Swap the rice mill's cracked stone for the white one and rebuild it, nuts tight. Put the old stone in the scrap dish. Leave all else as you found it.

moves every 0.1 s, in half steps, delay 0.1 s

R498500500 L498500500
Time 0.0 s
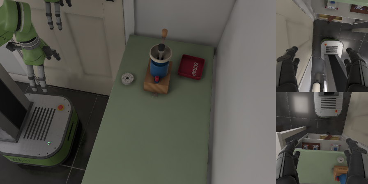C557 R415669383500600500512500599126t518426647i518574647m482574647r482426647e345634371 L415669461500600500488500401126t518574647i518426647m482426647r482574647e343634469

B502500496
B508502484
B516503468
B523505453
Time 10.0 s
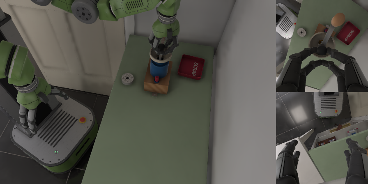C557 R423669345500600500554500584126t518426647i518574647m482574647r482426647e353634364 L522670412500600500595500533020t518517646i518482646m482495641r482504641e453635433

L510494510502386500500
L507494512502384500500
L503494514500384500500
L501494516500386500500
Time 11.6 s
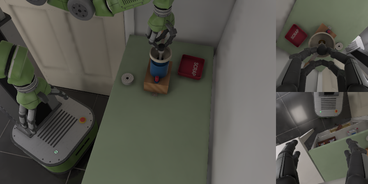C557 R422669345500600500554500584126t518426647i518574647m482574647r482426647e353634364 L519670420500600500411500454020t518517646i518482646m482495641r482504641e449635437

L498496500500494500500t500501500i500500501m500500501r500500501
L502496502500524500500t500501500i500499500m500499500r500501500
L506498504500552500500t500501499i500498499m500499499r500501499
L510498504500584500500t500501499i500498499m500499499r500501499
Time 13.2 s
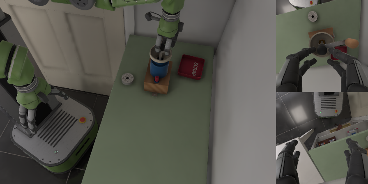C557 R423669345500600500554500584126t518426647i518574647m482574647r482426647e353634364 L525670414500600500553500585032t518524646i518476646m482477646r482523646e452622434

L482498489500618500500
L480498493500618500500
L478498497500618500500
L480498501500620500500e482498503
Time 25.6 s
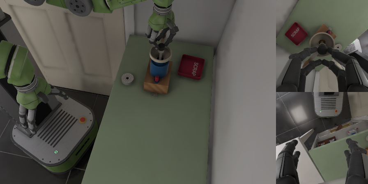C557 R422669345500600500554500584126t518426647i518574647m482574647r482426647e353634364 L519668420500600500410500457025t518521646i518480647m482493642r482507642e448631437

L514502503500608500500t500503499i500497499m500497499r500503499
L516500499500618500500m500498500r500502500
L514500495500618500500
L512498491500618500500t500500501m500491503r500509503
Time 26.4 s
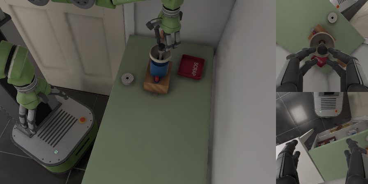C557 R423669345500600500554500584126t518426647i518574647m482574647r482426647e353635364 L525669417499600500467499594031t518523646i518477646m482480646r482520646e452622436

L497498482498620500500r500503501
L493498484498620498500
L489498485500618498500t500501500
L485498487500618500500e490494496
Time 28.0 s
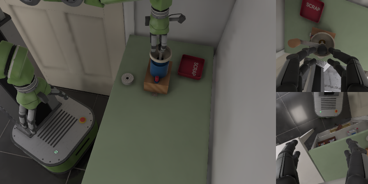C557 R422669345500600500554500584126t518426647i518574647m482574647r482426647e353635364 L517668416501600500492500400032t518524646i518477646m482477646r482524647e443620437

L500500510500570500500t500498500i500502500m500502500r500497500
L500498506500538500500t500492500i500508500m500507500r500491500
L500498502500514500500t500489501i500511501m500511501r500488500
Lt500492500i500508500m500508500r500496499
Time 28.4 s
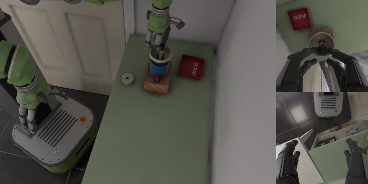C557 R422669345500600500554500584126t518426647i518574647m482574647r482426647e353635364 L517669418500600499450500413024t518520647i518480647m482480646r482519647e443618438

Lt500487494i500520491m500517492r500482491
L498500500500500500500t500473484i500540475m500533478r500466477
L498500500t500463475i500551460m500541466r500458466
L498498500500496500500t500464477i500549462m500534473r500466473
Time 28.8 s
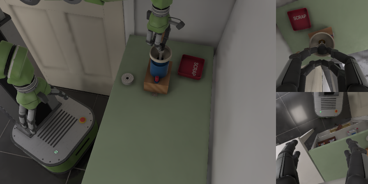C557 R422669345500600500554500584126t518426647i518574647m482574647r482426647e353635364 L517669418500600499450499414020t518518646i518482646m482495641r482505640e443618438

L496496498500474500500t500462476i500551461m500536473r500464473
L494496494500448500500
L495496488500418500500
L497496484500394500500
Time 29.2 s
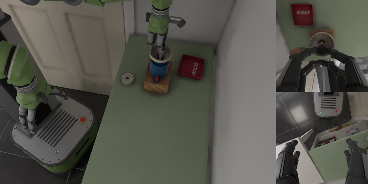C557 R422669344500600500554500584126t518426647i518574647m482574647r482426647e353635364 L517669417500600500475500403020t518517646i518482646m482495641r482504641e443619437

L499496482500382498500
L503496482500378498500
L507496484500380500500
L511496486500380500500
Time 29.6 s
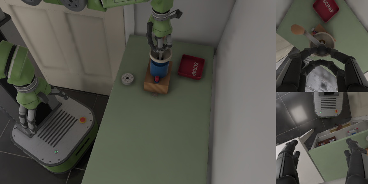C557 R423669345500600500554500584126t518426647i518574647m482574647r482426647e353634364 L517669413501600500558500418020t518517646i518482646m482495641r482504641e445624436

L512498491500380500500
L514496495500380500500
L514496499500380500500e520506495
L514496501500380498500e516498497
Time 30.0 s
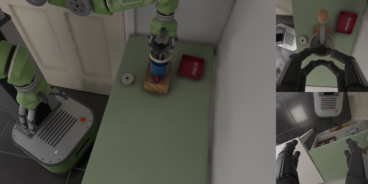C557 R423669345500600500554500584126t518426647i518574647m482574647r482426647e353635364 L521669412500600500600500494020t518517646i518482646m482495641r482504641e449628434

L514496505500380500500e514496499
L512496509500380500500e516498501
L509496512500380500500e514502503
L507496514500380500500e512500505
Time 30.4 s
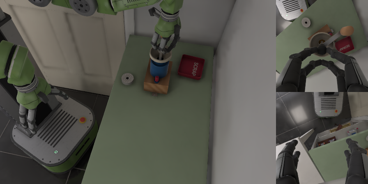C557 R423669345500600500554500584126t518426647i518574647m482574647r482426647e353635364 L524669413500600500567500574020t518517646i518482646m482495641r482504641e453627434

L503496516500380500500e504496506
L499496518500380500500e500496506
L495496518500380500500e498500508
L491496516502380500500e494502508
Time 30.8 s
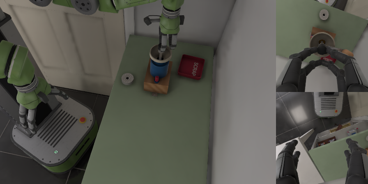C557 R423669345500600500554500584126t518426647i518574647m482574647r482426647e353635364 L525669417499600500484500599020t518517646i518482646m482495641r482504641e454627435

L489496516502380500500e492500508
L485496513500380500500e490500508
L482498509500380500500e488502507
L482496507500380500500e488502505
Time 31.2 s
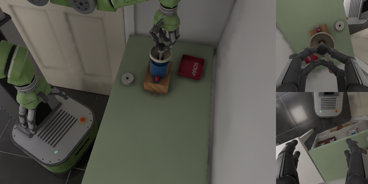C557 R423669345500600500554500584126t518426647i518574647m482574647r482426647e353634364 L523669420500600500413500549020t518517646i518482646m482495641r482504641e452628437

L480494503500380500500e488504503
L480494499500382500500e490510502
L484492497500404500500e492510500
L488490495500432500500e494504498
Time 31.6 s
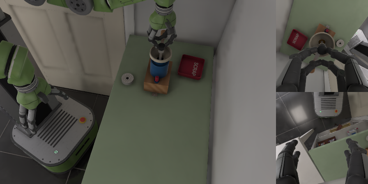C557 R423669345500600500554500584126t518426647i518574647m482574647r482426647e353635364 L519669420500600500406500466020t518517646i518482646m482495641r482504641e448630437

L492490498500462500500
L496492500
hold
hold
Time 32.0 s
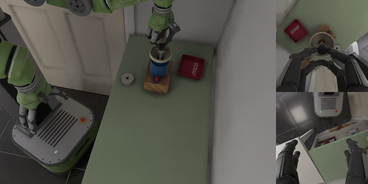C557 R423669345500600500554500584126t518426647i518574647m482574647r482426647e353634364 L518668420499600500417499445020t518518646i518482646m482495641r482504641e448631437

L498482500t500467481i499547468m500531478r500469478
L498474500498500498500t500471485i499542475m500526484r500474484
L498474500t500474487i499538478m500522487r500478487
Lt501479490i499532483m500519489r500480489
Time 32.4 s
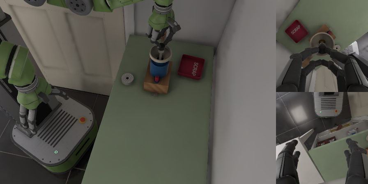C557 R423669345500600500554500584126t518426647i518574647m482574647r482426647e353635364 L519665420500600500417500445000t518507642i518493643m482494642r482504641e448630437

Lt500489495i500519490m500520489
Lt500489496i500518491m500519490r500481490
Lt500506505i500493505m500495505r500507505
Lt500505503i500498502m500499502r500502502
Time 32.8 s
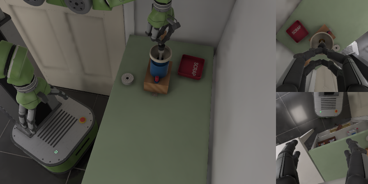C557 R422669345500600500554500584126t518426647i518574647m482574647r482426647e353635364 L518665420500600499417500445000t518506643i518495643m482494643r482504642e448629437

L496498502t500506503i500494503m500494503r500506503
Lt500499500i500501500m500502500r500499500
Lt500491497i500512495m500512495r500488495
Lt500501501i500499501m500499501r500502501
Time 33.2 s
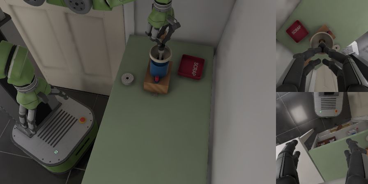C557 R422669345500600500554500584126t518426647i518574647m482574647r482426647e353635364 L518665420500600499417500445002t518510645i518492645m482491645r482508645e448629437

Li500493502m500494502r500506502
L500498500500518500500t500510501i500487502m500489501r500512502
L504496502500542500500t500513500i500484501m500486500r500515501
L508494502500570500500t500513500i500482500m500486500r500514500
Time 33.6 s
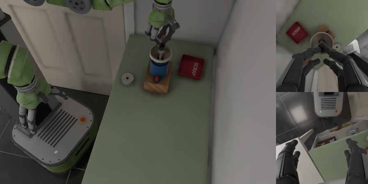C557 R423669345500600500554500584126t518426647i518574647m482574647r482426647e353635364 L519665420500600499412500453013t518515646i518486646m482486646r482514646e448628437

L512494503500596498500i500490500
L514496501500610498500r500505500
L516498497500616500500
L514498493500616500500
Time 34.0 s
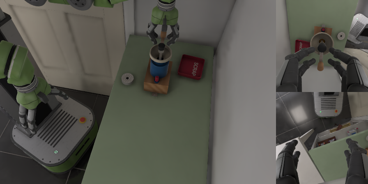C557 R422669345500600500554500584126t518426647i518574647m482574647r482426647e353635364 L522664420500600500403500523036t518526647i518474646m482474646r482525646e449624437

L512498491500616498500
L509496488500614498500
L505498484500614500500
L503498482500614500500
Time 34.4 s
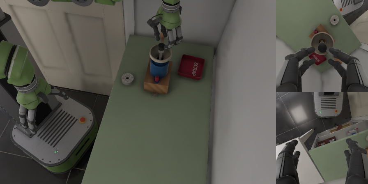C557 R423669345500600500554500584126t518426647i518574647m482574647r482426647e353635364 L525664418500600500454500589036t518526647i518474646m482474646r482526646e452619436

L501498482500616498500
L495498484500616498500
L491496484500616500500e496490494
L489498485500614500500e496500494
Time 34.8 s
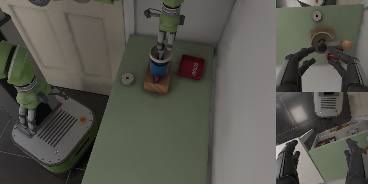C557 R423669345500600500554500584126t518426647i518574647m482574647r482426647e353635364 L525664414500600500537500593036t518526647i518474646m482474646r482526646e452615435

L487498487500616500500e494506496
L482498491500616500500e490502498
L480500493500616500500e488504499
L480504497500614500500e486504501
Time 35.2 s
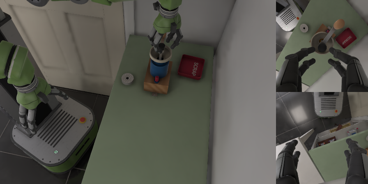C557 R423669345500600500554500584126t518426647i518574647m482574647r482426647e353635364 L522664412500600500595500532036t518526647i518474646m482474646r482526646e450615434

L480506501500614500500e486506503
L480506505500616500500e486508503
L482508507500616500500e486514505
L485508511500614500500e488510505
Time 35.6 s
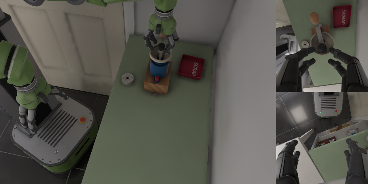C557 R422669345500600500554500584126t518426647i518574647m482574647r482426647e353635364 L518666412500600500586500449036t518526647i518474646m482474646r482526646e446617434

L487510515500616500500e490510508
L489508518500616500500e492510508
L493508518500614500500e496510508
L495506516500598500500e498504506
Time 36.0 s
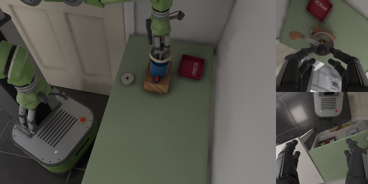C557 R422669345500600500554500584126t518426647i518574647m482574647r482426647e353635364 L516668415500600500517500402036t518526647i518474646m482474646r482526646e443619436

L500502510500574500500t500499500m500501500r500499500e500498504
L500500506500544500500t500493500i500506500m500506500r500494500e502496502
Lt500488500i500511500m500512500r500488500
L498498502500500500500t500488500i500511500m500512500r500488500
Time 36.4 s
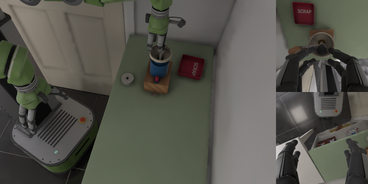C557 R423669345500600500554500584126t518426647i518574647m482574647r482426647e353635364 L517669417500600500471500404029t518522647i518476646m482477646r482523647e443619437

L496498500500496500500t500498499i500504499m500509499r500491499
Lt500483492i500525489m500521490r500479490
Lt500469482i500543473m500536475r500464475
Lt500462476i500551462m500539467r500461467
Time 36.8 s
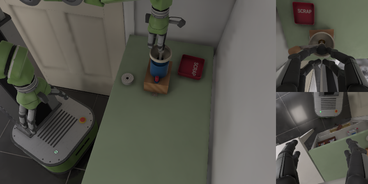C557 R423669345500600500554500584126t518426647i518574647m482574647r482426647e353635364 L516669417500600500472500404022t518517646i518480646m482494642r482506642e443619437

Lt500463476i500550463m500534472r500466472
L498496500500498500500t500462476i500552462m500536472r500464472
L496496498500482500500
L494496496500458498500
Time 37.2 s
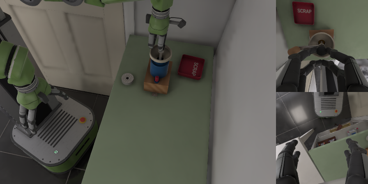C557 R423669344500600500554500584126t518426647i518574647m482574647r482426647e353635364 L517669417499600500474500403020t518516646i518481646m482495641r482504641e443619437

L496496490500426498500
L497496486500398500500
L501496484500384500500
L505496484500380500500
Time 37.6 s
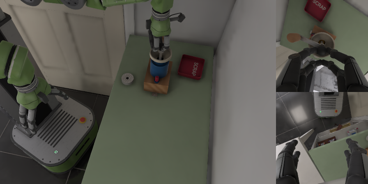C557 R423669345500600500554500584126t518426647i518574647m482574647r482426647e353635364 L517669414500600500533500406020t518516646i518481646m482495641r482504641e444622436

L507496486500380500500
L509496488500380500500
L510496490500380500500
L512494495500380498500
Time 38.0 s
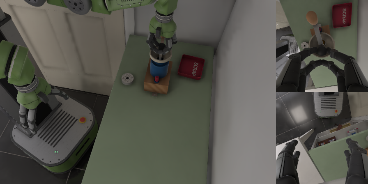C557 R423669345500600500554500584126t518426647i518574647m482574647r482426647e353635364 L520669412499600500594501465020t518516646i518481646m482495641r482504641e448626434

L512494499500378498500e520506495
L512494501500380500500e516496497
L512494505500380500500e516496499
L510494508500380500500e514502501
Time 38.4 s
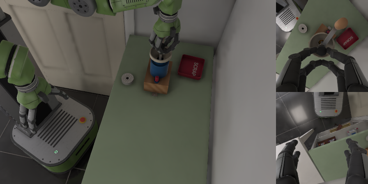C557 R423669345500600500554500584126t518426647i518574647m482574647r482426647e353635364 L523669413499600500586500551020t518516646i518481646m482495641r482504641e452628433

L508494510500380500500e508498502
L505494512500380498500e508500504
L501494514500380498500e502500506
L499494514500380500500e500498506
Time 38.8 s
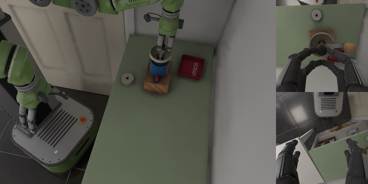C557 R422669345500600500554500584126t518426647i518574647m482574647r482426647e353635364 L525669416500600500516500599020t518516646i518481646m482495641r482504641e454629434

L495494514500380500500e496498506
L491494514500380500500e494500508
L489494512500380500500e490500508
L486494509500378500500e490500506
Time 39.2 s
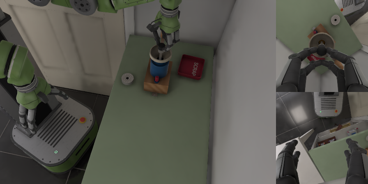C557 R422669345500600500554500584126t518426647i518574647m482574647r482426647e353635364 L524669419500600500434500575019t518517646i518481646m482495641r482504641e452629436

L484494507500378500500e488500505
L482494503500380498500
L482494501500380498500
L482492497500380500500
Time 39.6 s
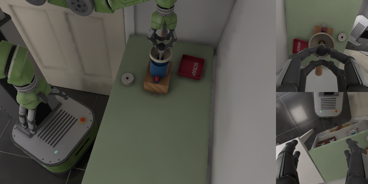C557 R423669345500600500554500584126t518426647i518574647m482574647r482426647e353634364 L520669420500600500400500496019t518516646i518481646m482495641r482504641e449630437

L484490495500398500500
L488488495500422500500
L492488498498454500500
L494490500498482498500
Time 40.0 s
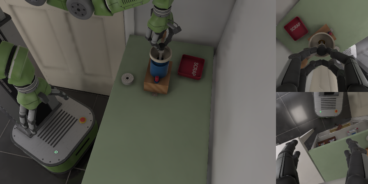C557 R423669344500600500554500584126t518426647i518574647m482574647r482426647e353634364 L518669419499600501425500434020t518517646i518481646m482495641r482504641e448634437

hold
hold
L496496500500500500500
hold
L496496502
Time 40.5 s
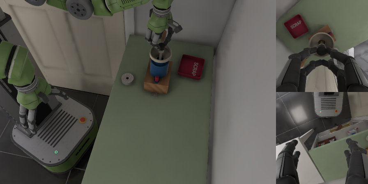C557 R423669345500600500554500584126t518426647i518574647m482574647r482426647e353634364 L518669419500600500428500431020t518516646i518481646m482495641r482504641e448634437

hold
L496498500500500500500
hold
Lm500535472r500465472
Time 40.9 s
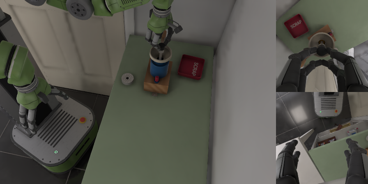C557 R423669345500600500554500584126t518426647i518574647m482574647r482426647e353634364 L518669419500600501429500430019t518516646i518481646m482495641r482504641e448634437

Lm500534472r500466472
Lt500467481i500546470m500529477r500470477
L496494502500504500500t500485494i500522491m500512492r500488492
L498490504498508498500t500501500i500500501m500497500r500503500
L500490504498524498500t500501500i500499500m500496500r500505500
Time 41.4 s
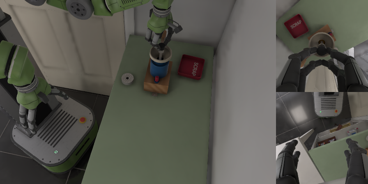C557 R423669345500600500554500584126t518426647i518574647m482574647r482426647e353634364 L518669419500600501427500431021t518517646i518480646m482494641r482505641e448634437

L502492506500544500500t500501500i500499500m500495501r500505501
L508496506500572500500t500501499i500499499m500496500r500504500
L512498505500598500500t500503499i500497499m500494501r500506501
L514500503500610500500t500505500i500496500m500489503r500511503
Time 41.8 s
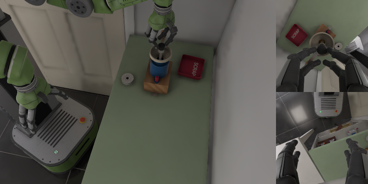C557 R422669345500600500554500584126t518426647i518574647m482574647r482426647e353634364 L519668420500600500406500466026t518520646i518478646m482489641r482510641e448632437

L516500501500612500500m500489504r500512504
L516500497500612500500t500501501i500499501m500491504r500509504
L512498493500614500500i500501500m500494502r500505502
L511498488498614498500m500497501r500503501
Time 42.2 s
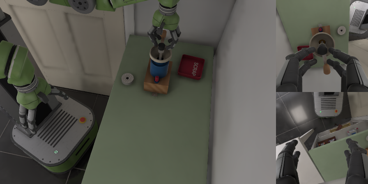C557 R423669345500600500554500584126t518426647i518574647m482574647r482426647e353634364 L523668420499600500412499548034t518524647i518475647m482478646r482523646e451628437

L509500486498612498500
L505498486500612500500
L501498484500614500500m500500501
L499498482500612498500r500499501
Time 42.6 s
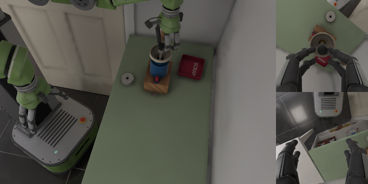C557 R422669345500600500554500584126t518426647i518574647m482574647r482426647e353634364 L525668417499600500477500597032t518523647i518476646m482476646r482524646e452623436

L495500484500612498500
L491500486500612500500r500499500
L489500485500612500500
L489498487500596500500
